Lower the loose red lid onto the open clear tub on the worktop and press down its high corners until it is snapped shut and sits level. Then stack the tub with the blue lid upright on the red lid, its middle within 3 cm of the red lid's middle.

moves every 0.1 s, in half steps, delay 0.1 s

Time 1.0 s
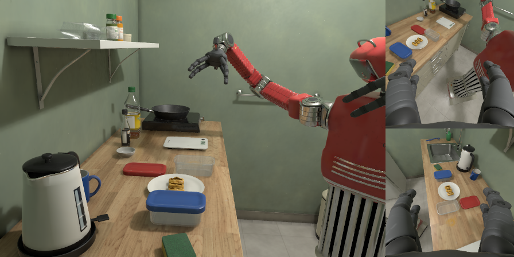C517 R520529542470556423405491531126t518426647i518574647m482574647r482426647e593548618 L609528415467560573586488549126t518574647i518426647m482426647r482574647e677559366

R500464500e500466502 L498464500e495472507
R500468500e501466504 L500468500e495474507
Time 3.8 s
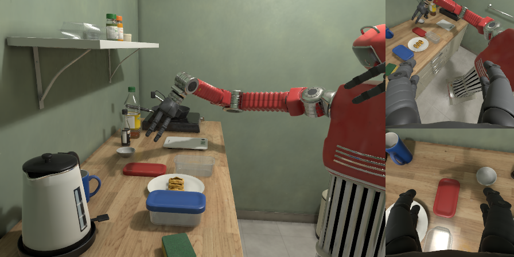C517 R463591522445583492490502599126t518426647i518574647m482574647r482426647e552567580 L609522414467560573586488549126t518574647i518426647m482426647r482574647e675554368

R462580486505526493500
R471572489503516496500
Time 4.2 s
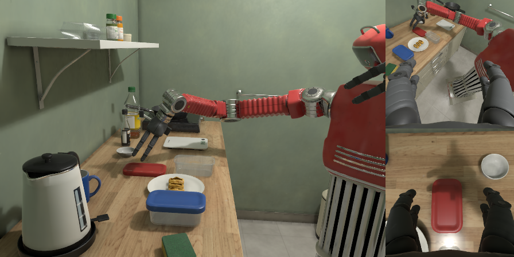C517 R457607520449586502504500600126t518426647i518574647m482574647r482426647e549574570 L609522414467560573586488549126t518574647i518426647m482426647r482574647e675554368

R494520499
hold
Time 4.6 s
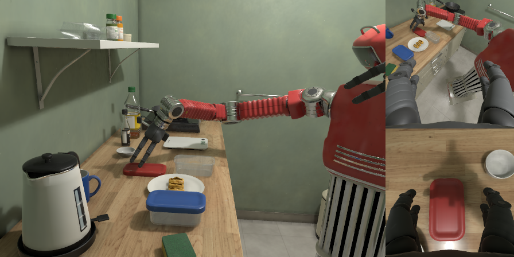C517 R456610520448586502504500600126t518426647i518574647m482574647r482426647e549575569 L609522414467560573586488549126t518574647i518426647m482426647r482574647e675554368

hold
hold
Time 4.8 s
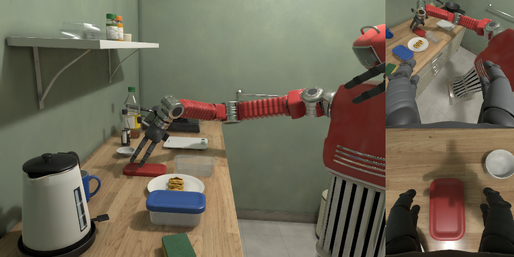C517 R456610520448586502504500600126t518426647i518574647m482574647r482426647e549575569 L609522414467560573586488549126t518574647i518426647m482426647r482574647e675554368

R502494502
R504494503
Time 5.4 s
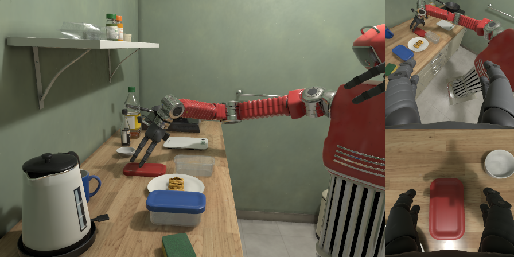C517 R456610520448586502504500600126t518426647i518574647m482574647r482426647e549575570 L609522414467560573586488549126t518574647i518426647m482426647r482574647e675554368

R506530489t500507500i500493500m500493500r500507500
R508540489500502500500t500510500i500490500m500490500r500510500
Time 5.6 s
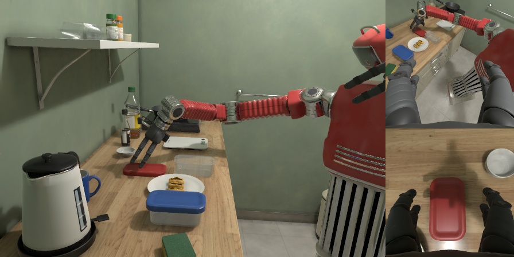C517 R456613519448586502504500600125t518429647i518570647m482570647r482430647e549576569 L609522414467560573586488549126t518574647i518426647m482426647r482574647e675554368

R505538493t500511500i500490500m500490500r500510500
R502528498t500509500i500490500m500490500r500510500
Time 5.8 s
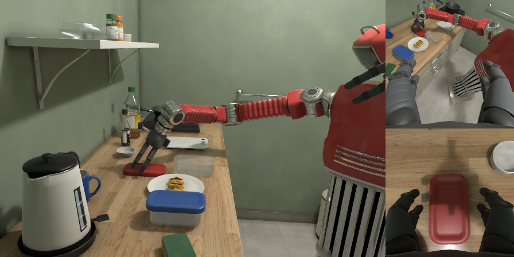C517 R457618518449586503505500600110t518437647i518563647m482563647r482437647e550578569 L609522414467560573586488549126t518574647i518426647m482426647r482574647e675554368

R502514502t500506500i500490500m500490500r500510500
R502504502t500505500i500496500m500496500r500504500
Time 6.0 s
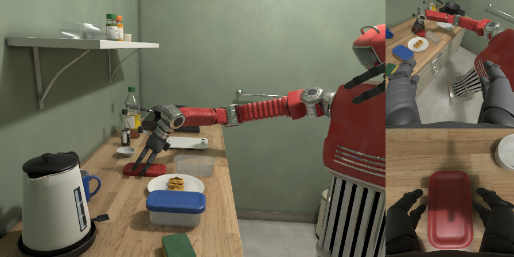C517 R457620518449586503505500600099t518442647i518557647m482557647r482443647e550578569 L609522414467560573586488549126t518574647i518426647m482426647r482574647e675554368

Rt500505500i500496500m500496500r500504500
Rt500499500i500499500m500499500r500502500
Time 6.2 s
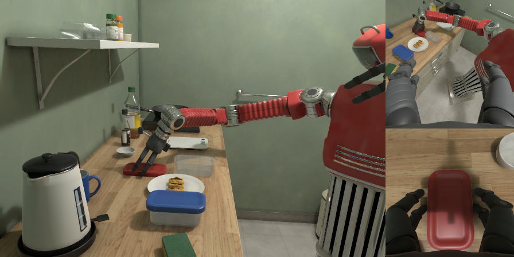C517 R457620518448586503505500600094t518445647i518555647m482556647r482444647e550578569 L609522414467560573586488549126t518574647i518426647m482426647r482574647e675554368

Rt500498501i500493501m500492501r500508501
Rt500503501i500486500m500485500r500515500
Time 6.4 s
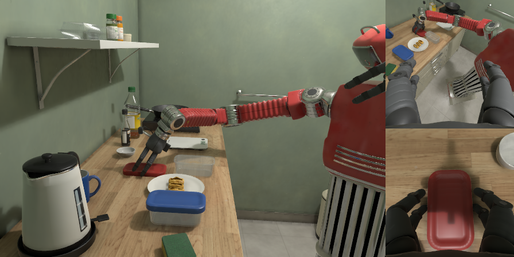C517 R457620518448586503505500600094t518443647i518554647m482556647r482445647e550578569 L609522414467560573586488549126t518574647i518426647m482426647r482574647e675554368

Rt500508501i500483500m500481500r500519500
hold
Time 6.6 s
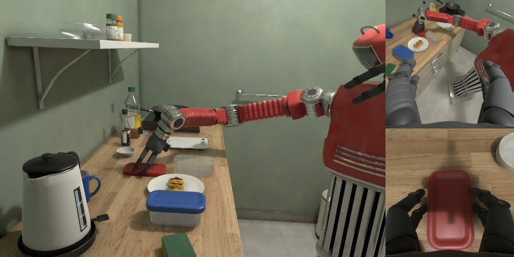C517 R457620518448586503505500600080t518447648i518543647m482554647r482446647e550578569 L609522414467560573586488549126t518574647i518426647m482426647r482574647e675554368

R502496500
R502480500t500491499i500513500m500498500r500502500
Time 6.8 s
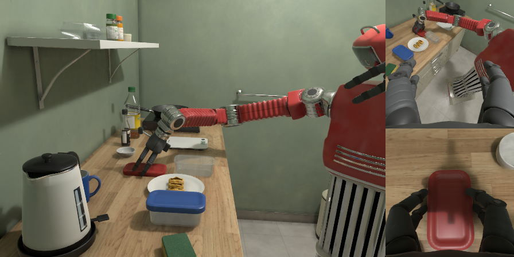C517 R457620518448586503505500600071t518451648i518538647m482554647r482446647e550578569 L609522414467560573586488549126t518574647i518426647m482426647r482574647e675554368

R502458500t500497499m500497500r500503500
R500434500i500512499
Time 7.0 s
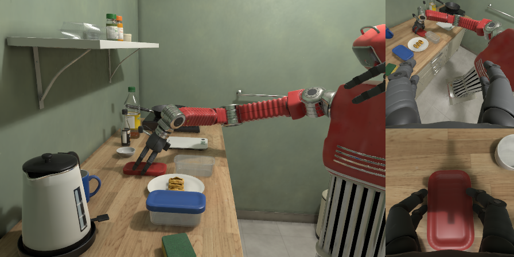C517 R457617518448586503505500600086t518445648i518547648m482555647r482445647e549577569 L609522414467560573586488549126t518574647i518426647m482426647r482574647e675554368

R502418502t500503499m500495500r500505500
R506406501m500494500
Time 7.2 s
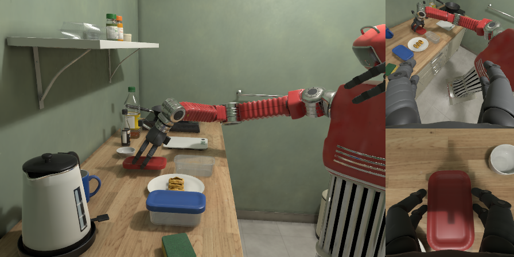C517 R457608518448586503505500600087t518448647i518551647m482555647r482445647e549574569 L609522414467560573586488549126t518574647i518426647m482426647r482574647e675554368

R514406500502500502500r500506500
R541426498504500503500m500493500r500507500
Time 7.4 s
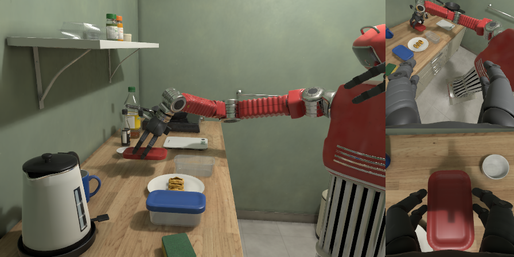C517 R458598518448585503505499600087t518448647i518552647m482555646r482445646e548571568 L609522414467560573586488549126t518574647i518426647m482426647r482574647e675554368

R573456497506500503500
R594478496506500501500m500492500r500508500
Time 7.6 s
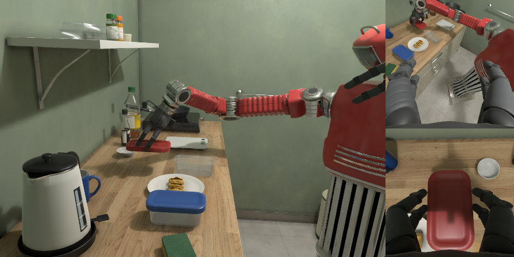C517 R465593517447584505505497600087t518448647i518552646m482555646r482445646e549569572 L609522414467560573586488549126t518574647i518426647m482426647r482574647e675554368

R598494497506500501500
R600498495506500501500m500491500r500509500
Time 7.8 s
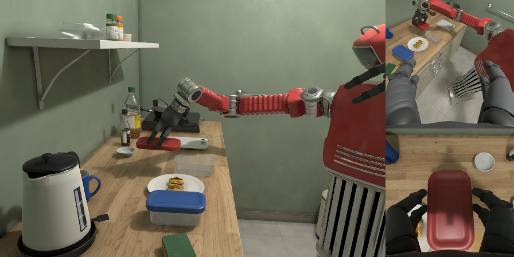C517 R476592517446584506505495600087t518448647i518552646m482555646r482445646e551568578 L609522414467560573586488549126t518574647i518426647m482426647r482574647e675554368

R600500495506500501500r500509501
R600500495506502501500m500490501r500510501
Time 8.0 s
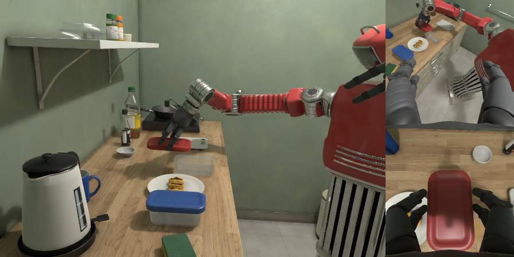C517 R487592516445583508505493600087t518448647i518552646m482555646r482445646e553567582 L609522414467560573586488549126t518574647i518426647m482426647r482574647e675554368

R594500496504502501500
R582504496504500501500m500489501r500511501
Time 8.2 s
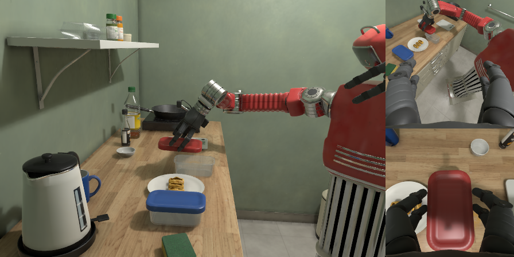C517 R497592516444582510505491599087t518448647i518552646m482555646r482445646e555566585 L609522414467560573586488549126t518574647i518426647m482426647r482574647e675554368

R567508496r500512501
R547516497502500498500m500488501
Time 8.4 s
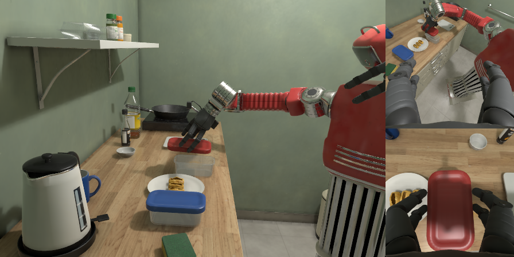C517 R504593515444582511505490599087t518448647i518552646m482555646r482445646e556565587 L609522414467560573586488549126t518574647i518426647m482426647r482574647e675554368

R526522500r500513501
R514518500m500487501
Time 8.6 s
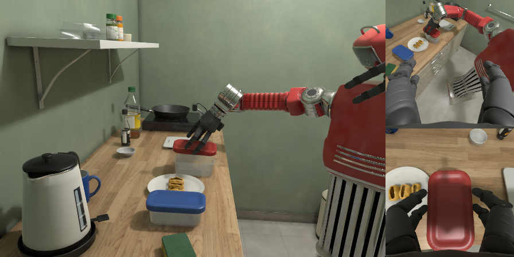C517 R507596515444582511505490599087t518448647i518552646m482555646r482446646e556565587 L609522414467560573586488549126t518574647i518426647m482426647r482574647e675554368

Rr500513501
Rm500486501r500514501
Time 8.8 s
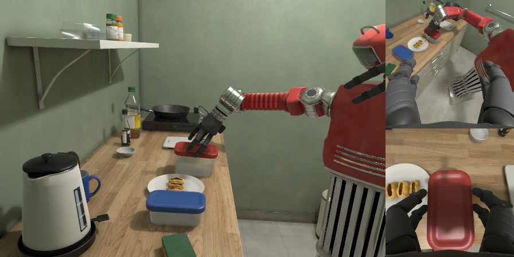C517 R508597515444582512505489599087t518448647i518552646m482555646r482446646e556565587 L609522414467560573586488549126t518574647i518426647m482426647r482574647e675554368

hold
Rm500485501r500515501
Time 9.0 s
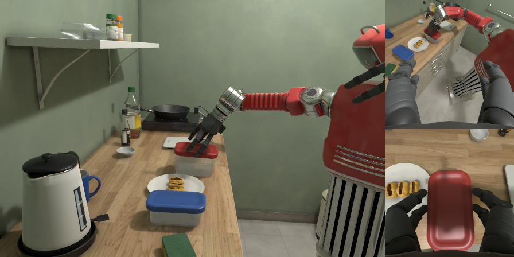C517 R508597515444582512505489599087t518448647i518552646m482555646r482446646e556565587 L609522414467560573586488549126t518574647i518426647m482426647r482574647e675554368

R500504500500500502500
R500512502499500504500m500484501r500516501
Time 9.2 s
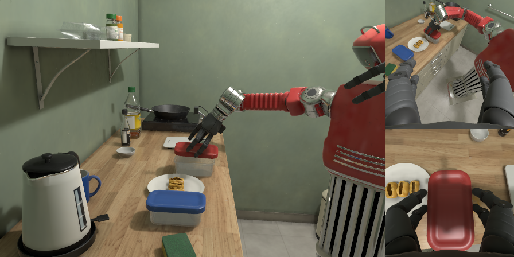C517 R508597515444582512505490599087t518448647i518552646m482554646r482446647e556566587 L609522414467560573586488549126t518574647i518426647m482426647r482574647e675554368

R500520502
R500522502 L502496502
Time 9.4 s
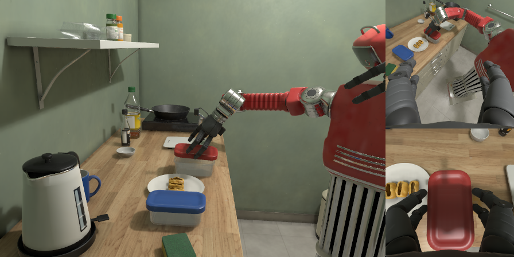C517 R508600515443581511505490599087t518448647i518552646m482554647r482446647e557566588 L609522414467560573586488549126t518574647i518426647m482426647r482574647e675554368

R500518500m500483500r500517500
R500514500
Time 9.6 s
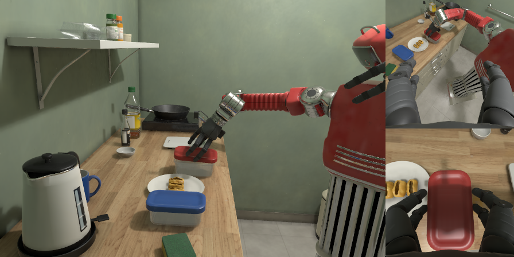C517 R507602515443581511505490599087t518448647i518552646m482554647r482446647e557566588 L609522414467560573586488549126t518574647i518426647m482426647r482574647e675554368

R499508504m500482500r500518500
R499500506
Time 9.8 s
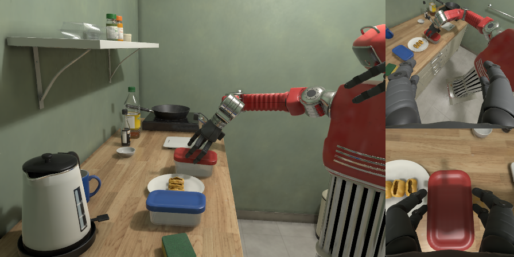C517 R507604516443581511505490599087t518448647i518552646m482554646r482446647e557566589 L609522414467560573586488549126t518574647i518426647m482426647r482574647e675554368

R497496508m500481500
R495496507r500519500
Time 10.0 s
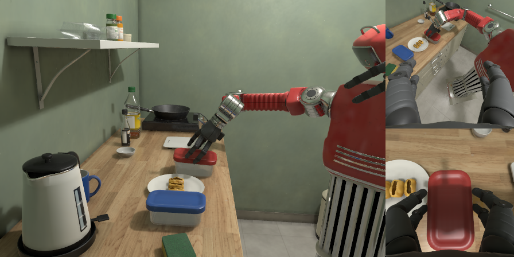C517 R507603516443581511505490599087t518448647i518552646m482554647r482446647e557566589 L609522414467560573586488549126t518574647i518426647m482426647r482574647e675554368

R495500507496500499500
R497502508494500497500m500480500r500520499
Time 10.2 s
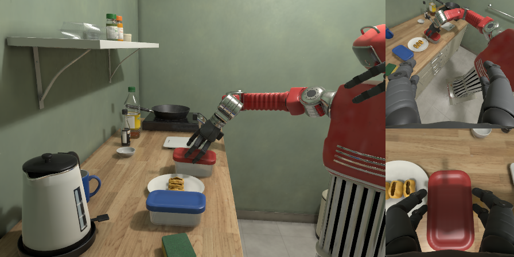C517 R506604517443581511505491599087t518448647i518552646m482554647r482446647e558565590 L609522414467560573586488549126t518574647i518426647m482426647r482574647e675554368

R497504508493500495500
R497504508491500495500m500479500r500520499
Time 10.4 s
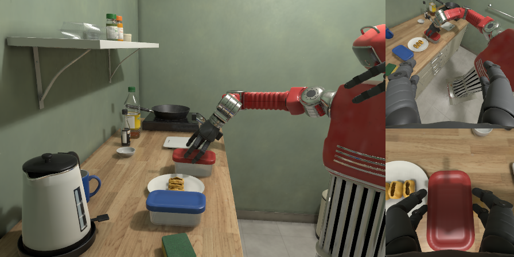C517 R506605517445583509505493600087t518448647i518552646m482554646r482446646e559563592 L609522414467560573586488549126t518574647i518426647m482426647r482574647e675554368

R497504508490500496500r500521499
R497504506490500496500
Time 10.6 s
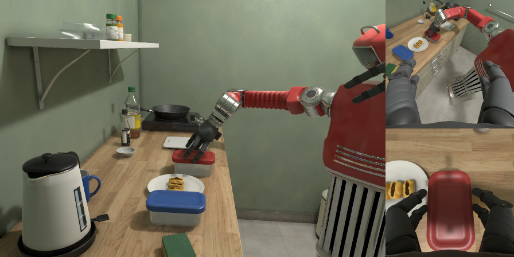C517 R505605518446584506505497600087t518448647i518552646m482554646r482446646e560561593 L609522414467560573586488549126t518574647i518426647m482426647r482574647e675554368

R499504504492500497500m500478499
R499502504r500522499
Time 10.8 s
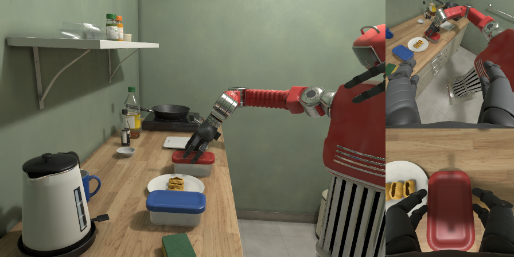C517 R505606518447585503505500600087t518448647i518552646m482554646r482446646e561560595 L609522414467560573586488549126t518574647i518426647m482426647r482574647e675554368

R502500502m500477499r500522500
hold
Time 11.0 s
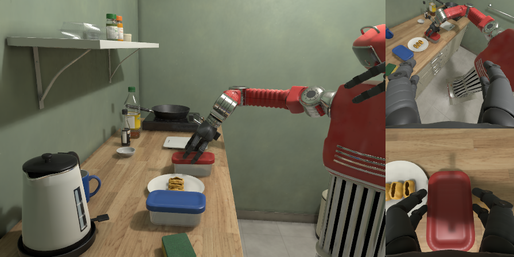C517 R505606519447585503505500600087t518448647i518552646m482554646r482446646e561559595 L609522414467560573586488549126t518574647i518426647m482426647r482574647e675554368

Rm500477499r500523500
hold
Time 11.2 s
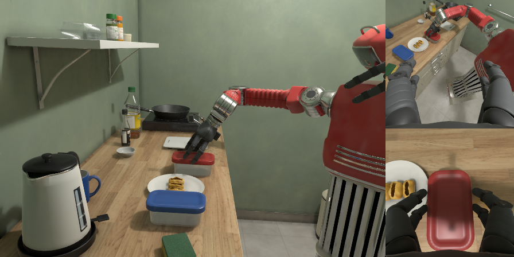C517 R505607519447585503505500600087t518448647i518552646m482554646r482446646e561559595 L609522414467560573586488549126t518574647i518426647m482426647r482574647e675554368

Rt500498500i500502500m500478500r500522500
Rt500495500i500506500m500482501r500519501
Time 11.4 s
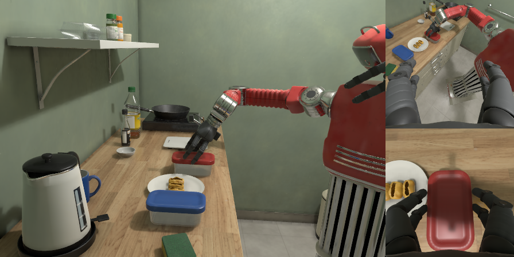C517 R505607519447585503505500600088t518448647i518552646m482554646r482446646e561559595 L609522414467560573586488549126t518574647i518426647m482426647r482574647e675554368

R502494500t500491500i500509500m500486502r500515502
R504494501t500490500i500511500m500491503r500510504
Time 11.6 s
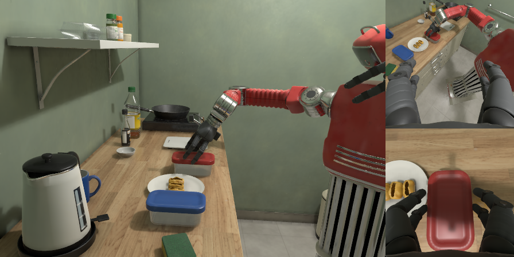C517 R505606518447585503505500600097t518443647i518557647m482554647r482446647e561559595 L609522414467560573586488549126t518574647i518426647m482426647r482574647e675554368

R504494501t500489500i500511500m500496504r500504504
Rt500492500i500511500m500502504r500498504
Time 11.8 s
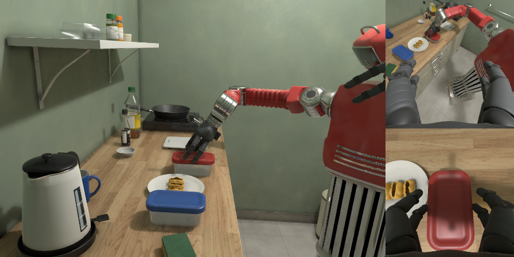C517 R505606518447585503505500600111t518436647i518564647m482555649r482445649e561559595 L609522414467560573586488549126t518574647i518426647m482426647r482574647e675554368

R502494502t500493500m500505503r500495503
Rm500507501r500493501
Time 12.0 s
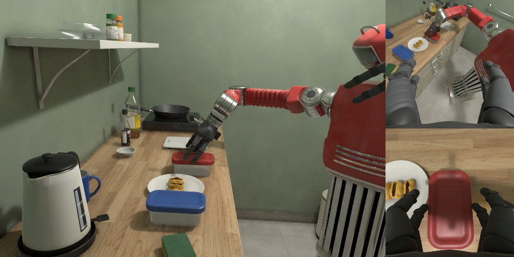C517 R505606519447585503505500600123t518431647i518570647m482558651r482442651e561559595 L609522414467560573586488549126t518574647i518426647m482426647r482574647e675554368

R502496500t500497500m500511497r500489497
Rt500499500m500510496r500490496
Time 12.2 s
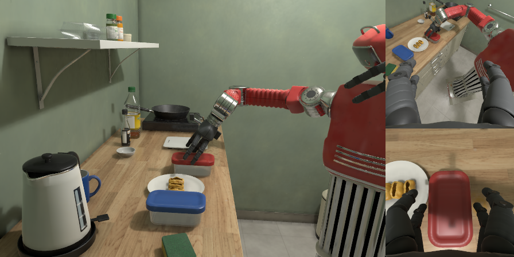C517 R506606519447585503505500600126t518429647i518571647m482563651r482437651e561559595 L609522414467560573586488549126t518574647i518426647m482426647r482574647e675554368

Rm500508496r500492496
hold
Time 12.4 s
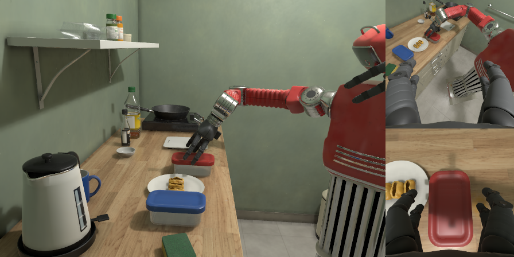C517 R506606518447585503505500600126t518429647i518571647m482569648r482431648e561559595 L609522414467560573586488549126t518574647i518426647m482426647r482574647e675554368

hold
R504490501t500506500i500497500m500499499r500501499
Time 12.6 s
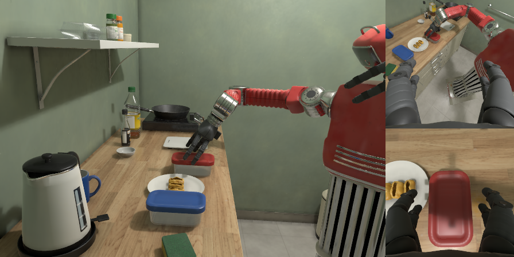C517 R506606518447585503505500600126t518429647i518571647m482570647r482430647e561559595 L609522414467560573586488549126t518574647i518426647m482426647r482574647e675554368

R506480501t500509500i500494500m500495500r500505500
R510474502498500498500t500511500i500491500m500492500r500508500
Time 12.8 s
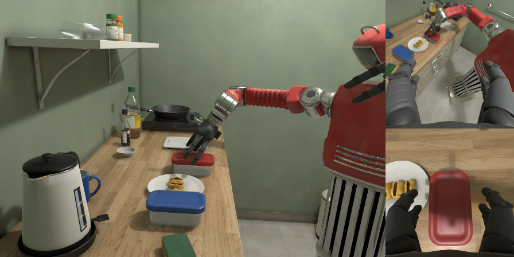C517 R506604518447585503505500600118t518434647i518568647m482568647r482432647e561559595 L609522414467560573586488549126t518574647i518426647m482426647r482574647e675554368

R518474501499500496500t500509500i500490500m500490500r500510500
R526480500501500494500t500507500i500489500m500489500r500510500
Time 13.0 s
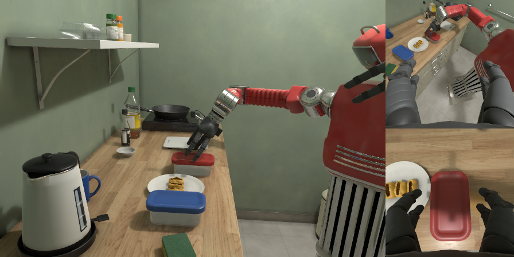C517 R508601518448586502505500600105t518440647i518562647m482562647r482438647e561558596 L609522414467560573586488549126t518574647i518426647m482426647r482574647e675554368

R533490499501500494500t500505500i500489500m500489500r500510500
R539498498499500492500t500504500i500489500m500489500r500511500
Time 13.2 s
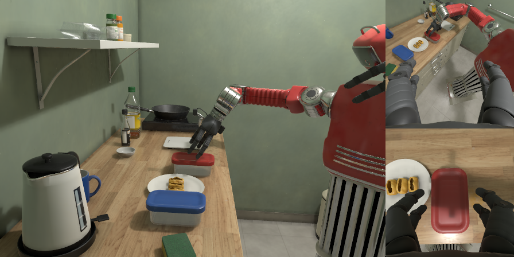C517 R511600518450587502505500600095t518444647i518555647m482555647r482444647e561558596 L609522414467560573586488549126t518574647i518426647m482426647r482574647e675554368

R538502500499500494500t500505500i500489500m500489500r500511500
R528506500499500496500t500506500i500489500m500489500r500511500
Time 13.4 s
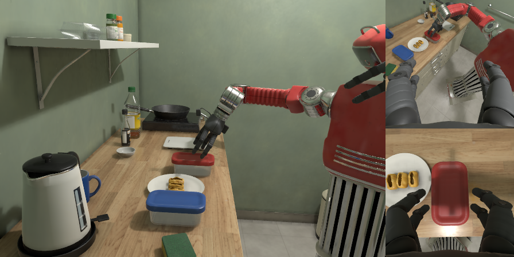C517 R515601518452588502505500600085t518447647i518549647m482549647r482451647e562557596 L609522414467560573586488549126t518574647i518426647m482426647r482574647e675554368

R516508500t500507500i500495500m500490500r500510500
R506512501t500508500i500495500m500495500r500505500
